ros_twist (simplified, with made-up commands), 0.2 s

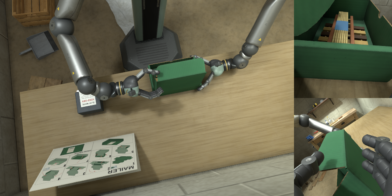R 542 -98 1108, 1 100 -1, 88 -1 -48, 59, tips 0 -39 145, 23 37 146, 0 38 147, -23 38 147. L 480 127 901, 0 -96 -27, -100 0 0, 126, tips 0 91 134, 23 -94 135, 0 -87 138, -23 -86 139. Base. Camera 779 -193 2009, -19 4 -98, 19 98 0

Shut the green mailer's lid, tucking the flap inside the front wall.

right_twist: {linear: {x: -0.059, y: 0.069, z: -0.040}, angular: {x: -0.02, y: -0.08, z: 0.01}}
right_gripper: {position: 0.059}
right_thumb: {thumb_x: 0.000, thumb_y: 0.000, thumb_z: 0.000}
right_index: {index_x: 0.000, index_y: 0.000, index_z: 0.000}
right_middle: {middle_x: 0.000, middle_y: 0.000, middle_z: 0.000}
right_ring: {ring_x: 0.000, ring_y: 0.000, ring_z: 0.000}
left_twist: {linear: {x: 0.000, y: 0.002, z: -0.001}, angular: {x: 0.00, y: 0.00, z: 0.00}}
left_gripper: {position: 0.126}
left_thumb: {thumb_x: 0.000, thumb_y: 0.000, thumb_z: 0.000}
left_index: {index_x: 0.000, index_y: 0.000, index_z: 0.000}
left_middle: {middle_x: 0.000, middle_y: 0.000, middle_z: 0.000}
left_ring: {ring_x: 0.000, ring_y: 0.000, ring_z: 0.000}
cmd_vel: {linear: {x: 0.000, y: 0.000}, angular: {z: 0.00}}
